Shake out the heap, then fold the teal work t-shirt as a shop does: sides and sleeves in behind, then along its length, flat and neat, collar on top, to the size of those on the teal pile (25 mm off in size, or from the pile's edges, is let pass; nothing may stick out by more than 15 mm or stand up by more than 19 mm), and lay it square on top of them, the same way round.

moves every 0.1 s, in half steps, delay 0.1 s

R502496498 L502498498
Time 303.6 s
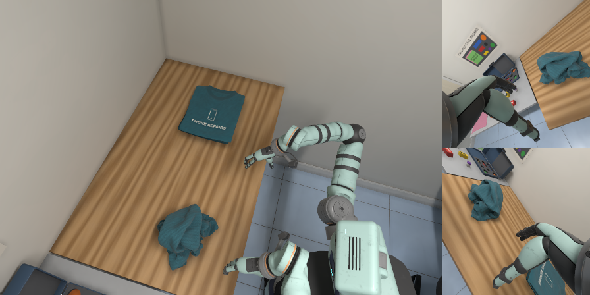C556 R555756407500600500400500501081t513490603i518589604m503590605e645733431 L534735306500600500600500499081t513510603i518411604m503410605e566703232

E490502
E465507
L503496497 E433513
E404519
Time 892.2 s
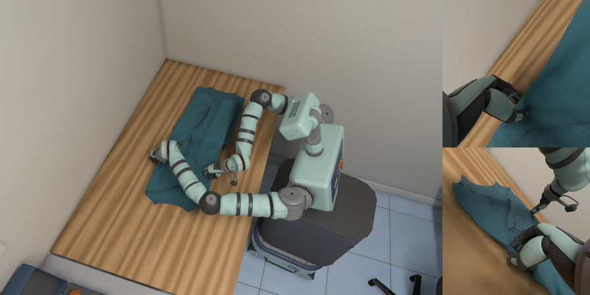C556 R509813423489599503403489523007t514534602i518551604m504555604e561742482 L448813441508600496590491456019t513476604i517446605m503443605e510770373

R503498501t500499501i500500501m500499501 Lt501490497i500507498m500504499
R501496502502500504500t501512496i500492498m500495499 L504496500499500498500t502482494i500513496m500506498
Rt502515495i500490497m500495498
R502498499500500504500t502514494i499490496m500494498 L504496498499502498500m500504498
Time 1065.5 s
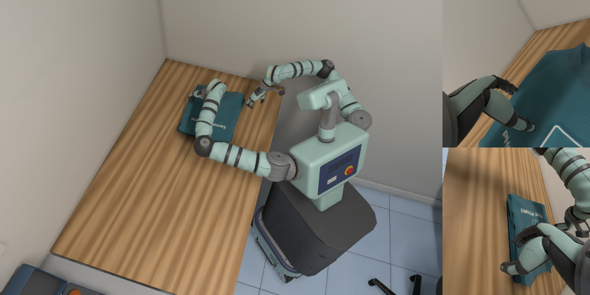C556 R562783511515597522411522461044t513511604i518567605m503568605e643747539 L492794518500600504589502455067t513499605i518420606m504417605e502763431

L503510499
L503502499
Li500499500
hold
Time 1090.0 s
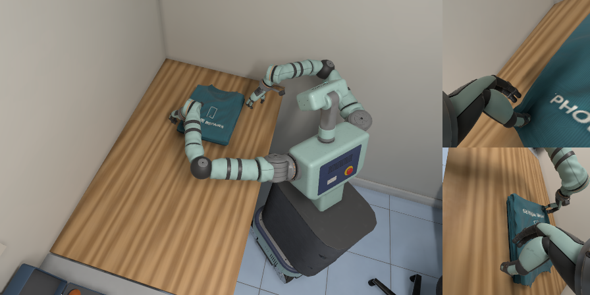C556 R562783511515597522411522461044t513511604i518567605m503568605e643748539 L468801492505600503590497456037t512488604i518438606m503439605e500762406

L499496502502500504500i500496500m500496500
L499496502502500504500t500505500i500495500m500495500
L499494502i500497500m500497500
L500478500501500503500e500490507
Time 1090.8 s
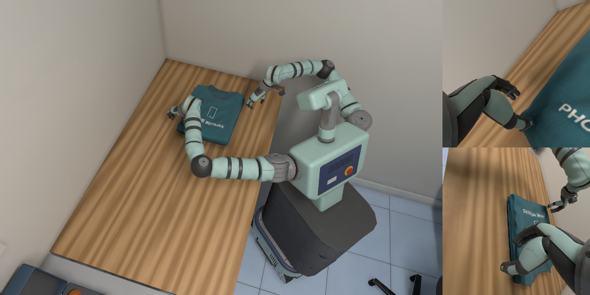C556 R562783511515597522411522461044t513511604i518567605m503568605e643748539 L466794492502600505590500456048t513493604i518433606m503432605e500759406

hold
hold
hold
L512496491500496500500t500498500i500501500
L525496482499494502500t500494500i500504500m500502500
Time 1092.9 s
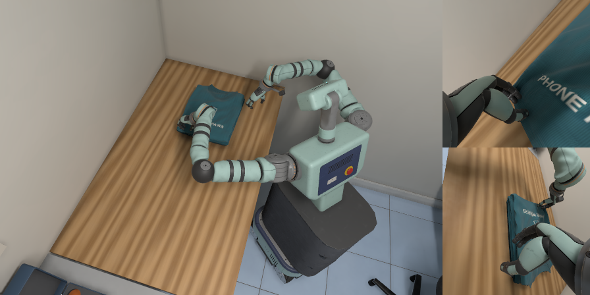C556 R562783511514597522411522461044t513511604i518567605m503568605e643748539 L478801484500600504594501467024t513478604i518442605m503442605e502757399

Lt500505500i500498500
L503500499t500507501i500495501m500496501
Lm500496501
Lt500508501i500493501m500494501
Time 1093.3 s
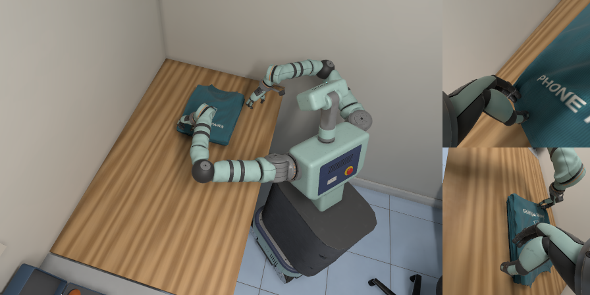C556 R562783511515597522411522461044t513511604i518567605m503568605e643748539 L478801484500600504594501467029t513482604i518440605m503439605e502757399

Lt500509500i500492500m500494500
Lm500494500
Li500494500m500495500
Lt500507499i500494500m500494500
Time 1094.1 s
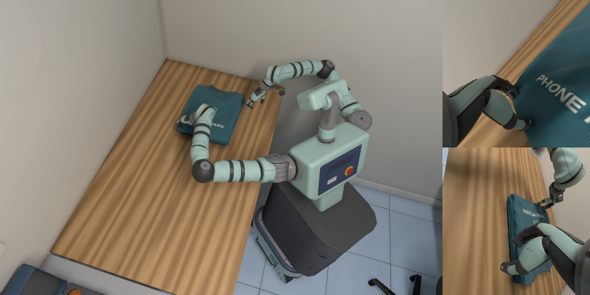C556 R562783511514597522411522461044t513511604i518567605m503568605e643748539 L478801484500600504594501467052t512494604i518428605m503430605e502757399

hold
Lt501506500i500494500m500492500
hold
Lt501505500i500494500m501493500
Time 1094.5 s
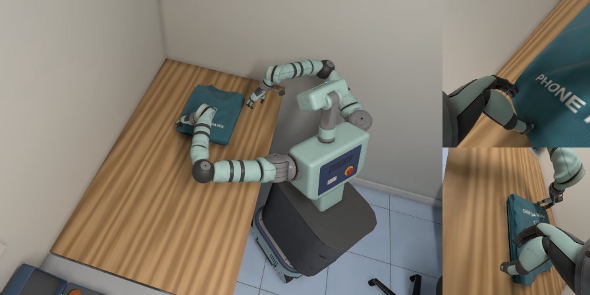C556 R562783511514597522411522461044t513511604i518567605m503568605e643748539 L478802484500600503594501467063t513499604i518424605m503424605e502757399

Lt500503500
Lt500504500i500494499m501493500
Lm500495500
hold
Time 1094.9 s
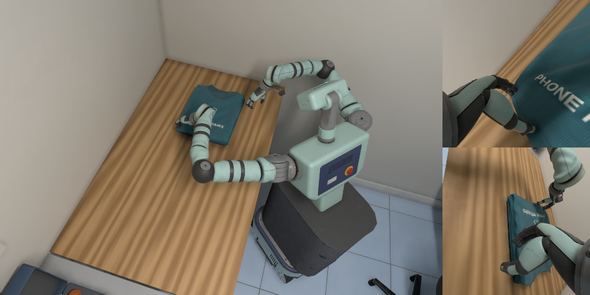C556 R562783511515597522411522461044t513511604i518567605m503568605e643748539 L478802484500600503594501467072t513503604i518419605m504419605e502757399

Lt500498500i500501500m499498500
Lt500488501i500509501m499504500
Lt500480501i500515502m500507501
Lt500478500i500516501m500509501
Lt501485499i500510500m500507500
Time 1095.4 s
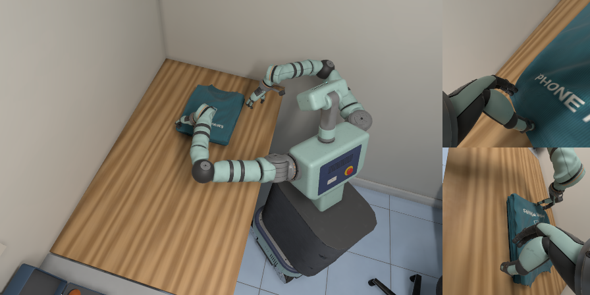C556 R562783511514597522411522461044t513511604i518567605m503568605e643748539 L478801484500600504594501467055t513492605i518427606m504422605e502757399

Lt500496500i500502500m500503500
Lt500510500i500492500m500497500
Lt500517500i500488500m500494500
L503500499t500517499i500488499m500494500
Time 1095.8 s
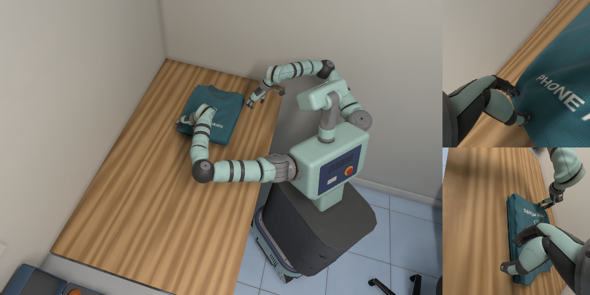C556 R562783511515597522411522461044t513511604i518567605m503568605e643748539 L478801484500600504594501467049t512488605i518429606m504424605e502757399

Lt500514499i500491499m500495500
Lt501510499i500493499m500496500
Lt501507499
hold
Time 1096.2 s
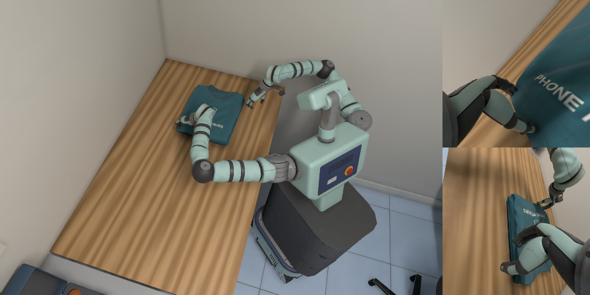C556 R562783511515597522411522461044t513511604i518567605m503568605e643748539 L478802484500600503594501467074t513505604i518418605m504419605e502757399

Lt500494501i500503500m500502500
L503494499t500484502i500510501m500505500
L503478499t500476501i500515501m500508500
L503460499m500507500
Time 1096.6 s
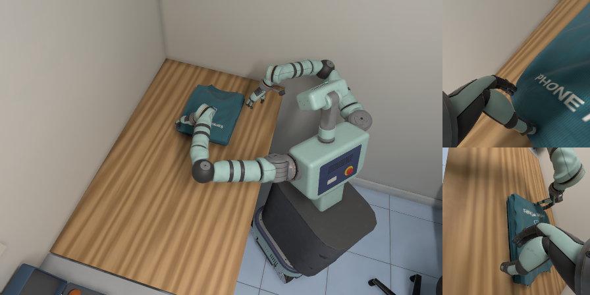C556 R562783511515597522411522461044t513511604i518567605m503568605e643748539 L478801484500600503594501467063t513498605i518422606m504422605e502756399

L503452499t500491499i500506500m500505500
L503454499500502500500i500503500m500505500
L500470504501516503500t500504500i500499500m500501500
L498488508501528503500t500505500i500499499m500502500
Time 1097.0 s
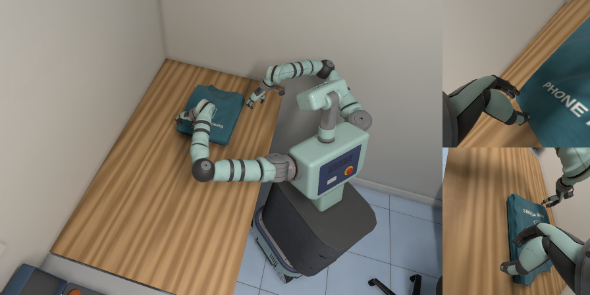C556 R562783511514597522411522461044t513511604i518567605m503568605e643747539 L478792484500600504594501465041t513484605i517432606m504429605e502754399

L497496510499534502500t500512500i500492499m500495500
L498496511498536503500t500506499i500498499m500501500
L498496511500536504500t500506500i500497500m500498500
L498496511501534503500t500501500i500501500m500501500
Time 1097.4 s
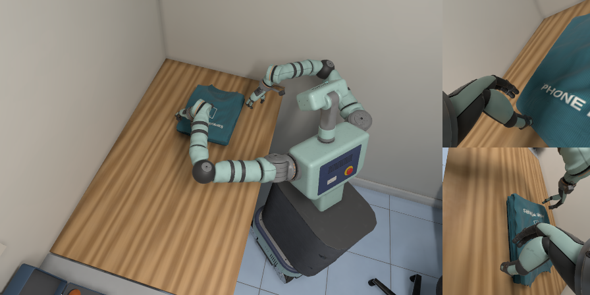C556 R562783511515597522411522461044t513511604i518567605m503568605e643748539 L477792487498600503581503441053t513493605i518428605m504428605e503754396

L499496509499534502500
L498496508499536502500t500497500i500503500m500503500
L497496510501536503500t500495500i500503500m500502500
L497496510500536504500t500499500m500502500
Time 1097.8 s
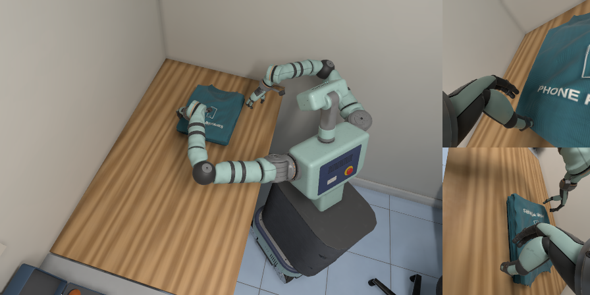C556 R562783511515597522411522461044t513511604i518567605m503568605e643748539 L476792489498600503562504422051t513493605i517429605m504429605e503755396

L498496511498534503500
L498496511499534502500t500494500i500505500m500503500
L498496511499536502500t500499500i500502500m500502500
L499496509501536503500t500496500i500505500m500505500
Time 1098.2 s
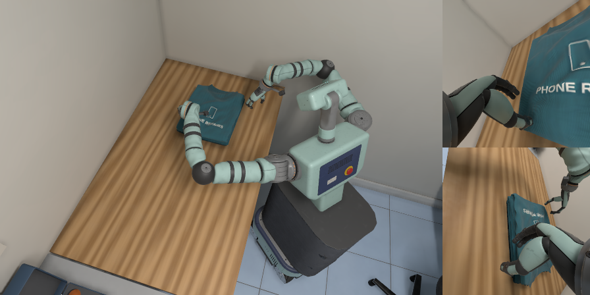C556 R562783511515597522411522461044t513511604i518567605m503568605e643748539 L475792492497600503539504408045t513489605i517432605m504431605e502757398

L499496509500536504500t500500499i500501500m500501500
L498496508498536503500t500494499i500504500m500501500e493514524
L498498511499534502500t500499500i500502500m500502500
L498496511501534503500t500496500i500505500m500505500
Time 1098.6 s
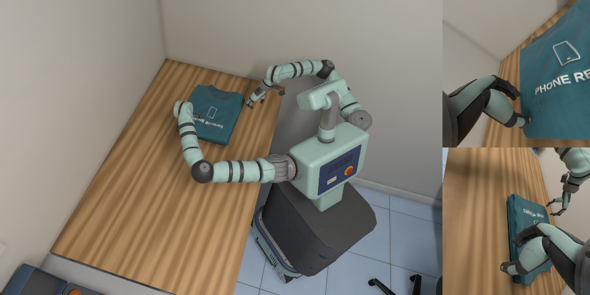C556 R562783511515597522411522461044t513511604i518567605m503568605e643748539 L474792494496600503512504401039t513486604i517436605m504433605e501759402

L498496511500536504500t500496500i500504500m500505500
L497496510498536503500i500505500m500505500
L499496509498534503500t500496500i500504500m500505500
L499498509498532503500t500497500
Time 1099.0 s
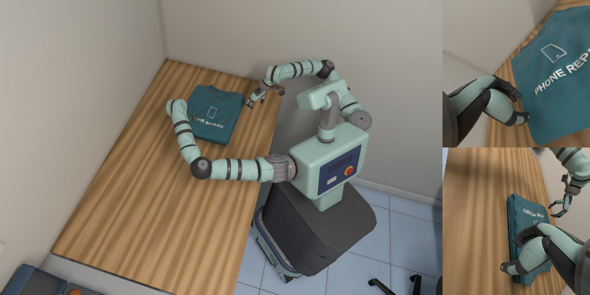C556 R562783511515597522411522461044t513511604i518567605m503568605e643748539 L472792497495600504485503401030t513482604i517441605m504439605e500764408

L500510504499520502500t499500500i500501500m500501500
L502524501t500494499i500504499m500502499
L503530499t500499500i501500500m500501500
L504528498t500496500i500503500m500502500
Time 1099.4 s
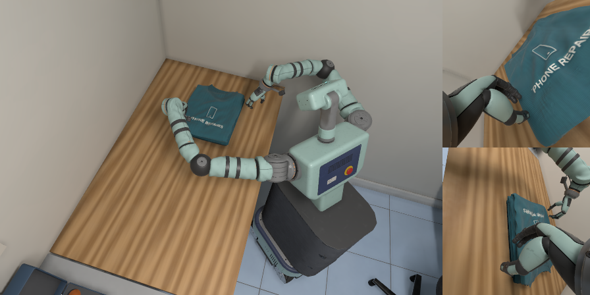C556 R562783511515597522411522461044t513511604i518567605m503568605e643748539 L472796498494600504473502404023t513479604i517444605m504442605e499767411

L504516498t501490498i500507498m500504499
Lt500499500i500501500m500501500
Lt500495499i500503500m500502500
Lt500496499i500502500m500502500
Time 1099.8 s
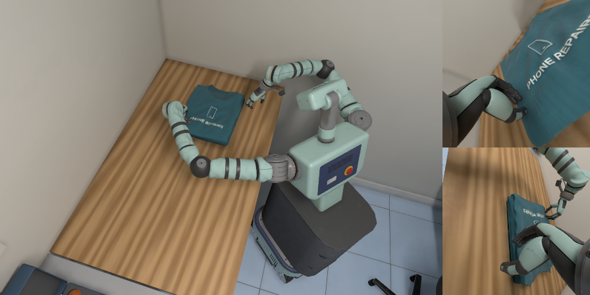C556 R562783511515597522411522461044t513511604i518567605m503568605e643748539 L472799498494600504473502404015t513474603i518448604m504445605e499767410

Lt500498500i500501500m500501500
L503500499m500501500
L503506499t500503501
L503508499
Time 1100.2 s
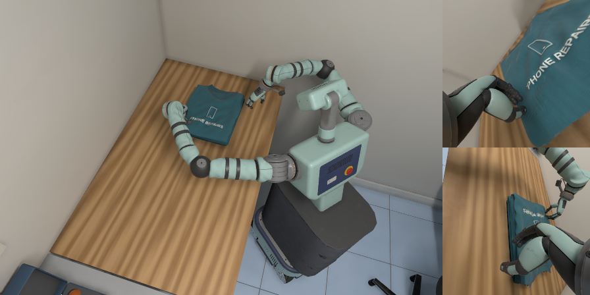C556 R562783511515597522411522461044t513511604i518567605m503568605e643748539 L472800498494600504473502404011t513472603i518449604m504446605e499768410

L503506499
L503502499t499503501i500498501m500499501
Lt499506501i500494501m500496501
L501500498t499508501i500492501m500494501
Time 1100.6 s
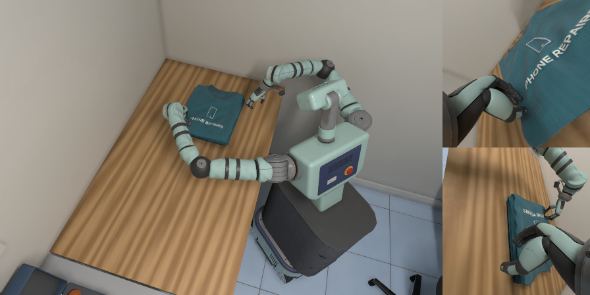C556 R562783511514597522411522461044t513511604i518567605m503568605e643748539 L472801498494600504473502404013t513473604i518449605m504447605e499768410

Li500492500m500494500
Lt500508501i500492501m500495500
Lt500507501i500493501m500496500
Lt500507501i500494501
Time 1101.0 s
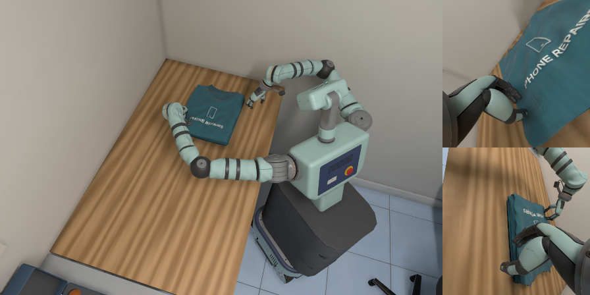C556 R562783511515597522411522461044t513511604i518567605m503568605e643748539 L472801498494600504473502404023t513478604i517443605m504441605e499768410

Lt500507500i501494500m499496500
Lt500509500i501492500m499495500
Lt501509500i501492501m499495501
Li500493501m500496501
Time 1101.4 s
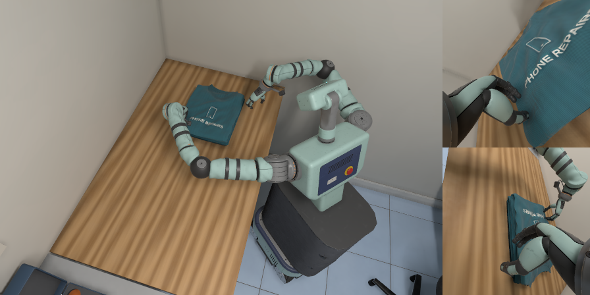C556 R562783511515597522411522461044t513511604i518567605m503568605e643748539 L472801498494600504473502404032t512483604i518438605m503438604e499768410

Lt501508500i500493500m500495501
Li500494500
Lt501508500i500493500m500494500
hold
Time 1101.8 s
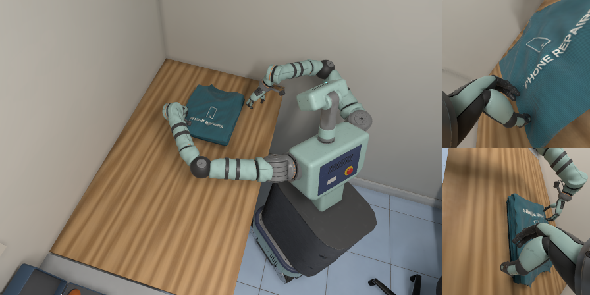C556 R562783511515597522411522461044t513511604i518567605m503568605e643748539 L472801498494600504473502404042t513488604i518433605m503433605e499769410

Lt501508500i500493500m501494500
Lt501508500i500493500
Lt501509500i500492500m501495500
hold
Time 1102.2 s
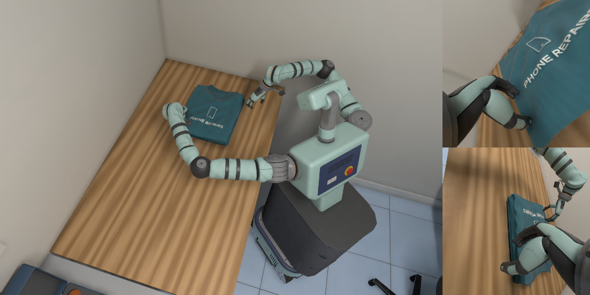C556 R562783511514597522411522461044t513511604i518567605m503568605e643748539 L472801498494600504473502404051t512493604i518430605m504428605e499768410

Lt501508500i500491500m500495500
Li501492499
Lt501508500i501490499m500495500
Lt501506499
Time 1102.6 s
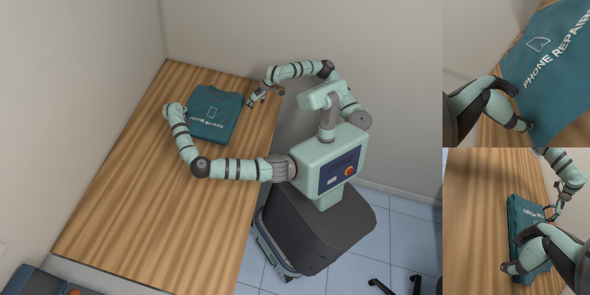C556 R562783511514597522411522461044t513511604i518567605m503568605e643748539 L472801498494600504473502404061t512498604i518424605m504424605e499768410

Lt501507499i500494499m500495500
hold
Lt501508499i500496499m499495499
Lt502507499
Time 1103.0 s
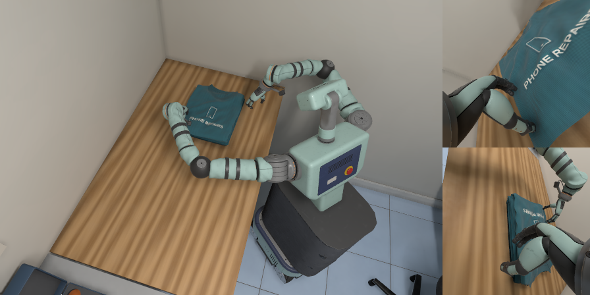C556 R562783511515597522411522461044t513511604i518567605m503568605e643748539 L472802498494600504473502404071t512501604i518417604m504419605e499768410

Lt502508499i500497500m499496499
Lm500499500
Lt502505500
Lt501505499i500498500m501500501
Lt501503499
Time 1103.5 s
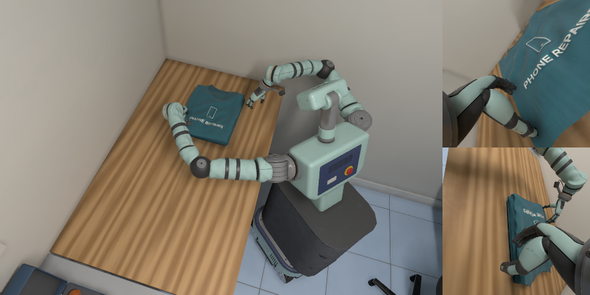C556 R562783511515597522411522461044t513511604i518567605m503568605e643748539 L472802498494600504473502404081t513509604i518414604m503416605e499768410

Li499499501
Lt501501500
L504482498t501500500i499502500
L504462498
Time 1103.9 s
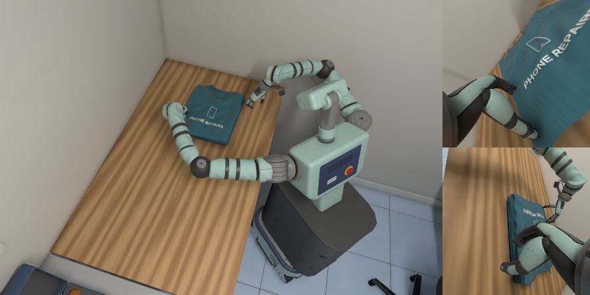C556 R562783511515597522411522461044t513511604i518567605m503568605e643748539 L472801498494600504473502404081t513510603i517414605m504416605e499768410

L503452499t500498501i500501500
L503452499t499497501
L504468498t499497501i501498499
hold
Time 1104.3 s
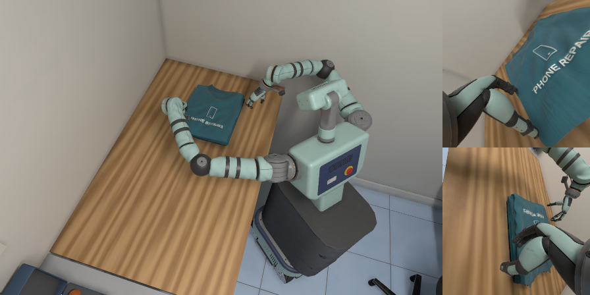C556 R562783511515597522411522461044t513511604i518567605m503568605e643747539 L472792498494600504473502404078t513508604i517419607m504416605e499765411

L503496499
hold
Rt500498500i500502500m500502500 L506498501t500497500i500495499m500502500
R510496492t500496500i500504500m500504500 L527498514499496502500i500498499
R514494485t500498500i500502500m500502500 L552496531500492500500t500496500i500499499m500504500
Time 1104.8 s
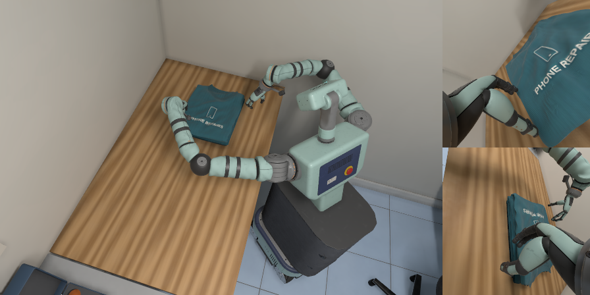C556 R562783511515597522411522461046t513510604i518568605m503569605e643747539 L473792498494600504474502404075t513505605i518418606m504417605e499765411

R516492481t500494500i500506500m500506500 L561494539500490500500i500500499
R516494481t500498500i500502500m500502500 L563496540500488500500t500496500i500498499m500504500
R516494481t500493500i500507500m500506500 L563496540500488500500i500497498
R515494483t500498500i500502500m500501500 L563496540500490500500t500499500i500493498m500501500
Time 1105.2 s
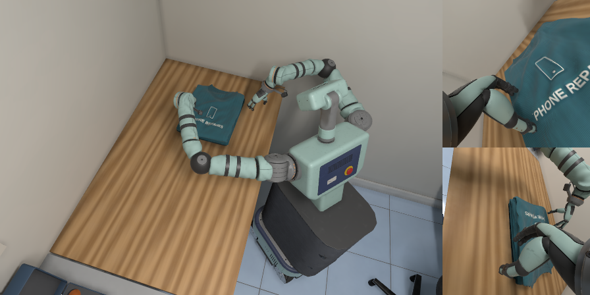C556 R565782507514597522410522461054t513506604i518573605m503573605e644746539 L486792507493600502482501402067t513500605i517421607m504421605e499765415

R515494483t500493500i500507500m500507500 L563496540500490500500t500492501i500498500m500503500e502498532
R515492483t500498500i500502500m500502500 L562496537500490500500t499496500i500497498m500504500
R516492481t500493500i500507500m500507500 L564496538503490499500i500504499m500505500
R516494481t500497500i500503500m500502500 L563498540503488499500t500499499i500507499m500505500
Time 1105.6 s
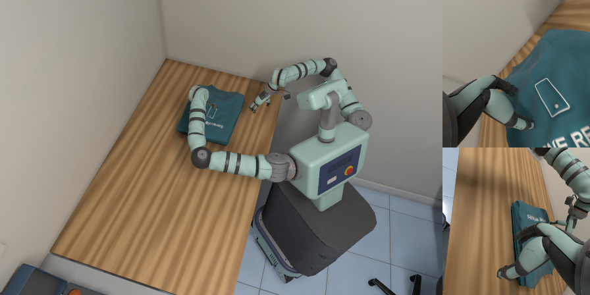C556 R568781503514597522411522461065t513501605i518578606m503578605e645744539 L499792516493600502490501401061t513495605i517419606m504424605e500764421

R514494480t500493500i500507500m500507500 L563498540500488500500t500497499i500509499
R513494482t500492499i500507499m500509500 L559498538500490500500t500495500i501500500
R511494490 L540506524500494500500t500499500i501500500
R505496496 L515518506i500502500
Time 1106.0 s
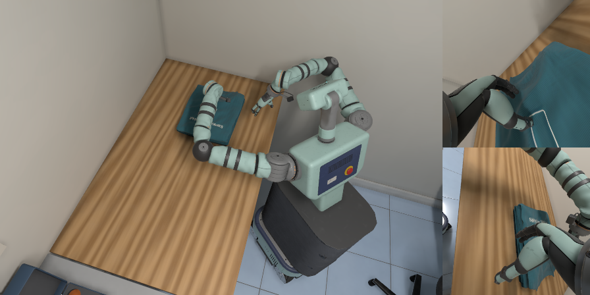C556 R571781500514596522411522461081t513492604i518588605m503587605e646742539 L511792524493600502498501400053t513492604i518425606m504428605e501765430

L503524499t500501500
L501524498
L501518498
L504512498
